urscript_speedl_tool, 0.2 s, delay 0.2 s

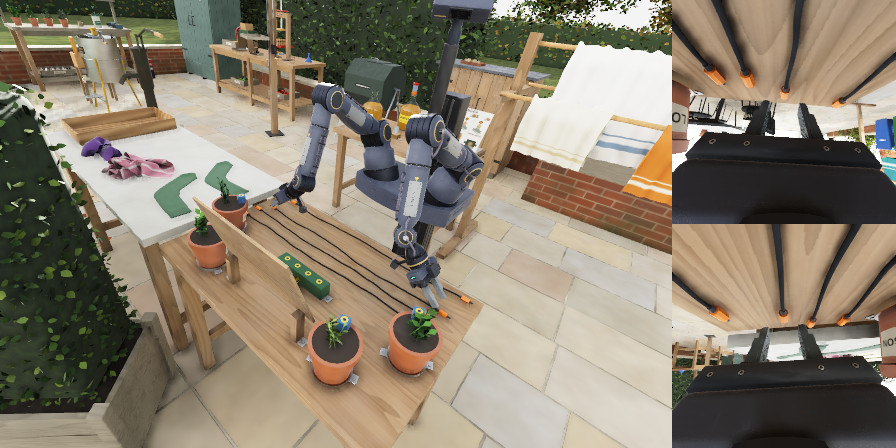R -192 709 1165, -53 71 47, -66 0 -75, 40. L 375 709 659, 53 71 -47, 67 0 75, 40. Base. Camera 759, 5 57 82, 100 -8 0

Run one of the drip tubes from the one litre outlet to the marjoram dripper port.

speedl(in_tool([-0.003, 0.003, 0.055, 0.04, 0.00, 0.03]), a=5) # right
rq_move(180) # right
speedl(in_tool([-0.005, 0.001, 0.057, 0.04, 0.00, 0.04]), a=5) # left
rq_move(180) # left
set_base([0.000, 0.000, 0.00])
